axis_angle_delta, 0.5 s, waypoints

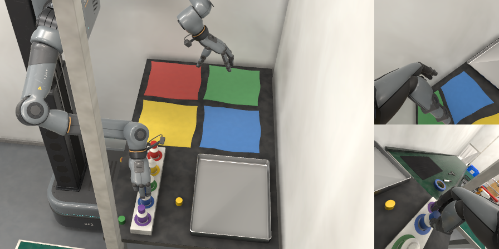R 389 -513 109, 1 0 -100, 17 -98 1, 16, tips 17 30 123, 25 62 124, 6 63 124, -14 42 56. L 602 -75 345, 0 0 -100, -100 0 0, 96, tips 17 13 122, 29 -106 123, 6 -107 125, -18 -107 121. Base. Camera 587 -1446 1492, -4 68 -74, 100 9 2

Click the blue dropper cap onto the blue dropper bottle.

right position: -0.1 0.0 -1.2; rotation: 0.12 0.25 -0.96 0.5; gripper: 0.1; thumb: 0.3 2.3 -0.9; index: -0.1 -1.1 -0.4; middle: 0.0 -1.2 -0.5; ring: 0.0 0.0 0.1
left position: 0.0 0.0 0.0
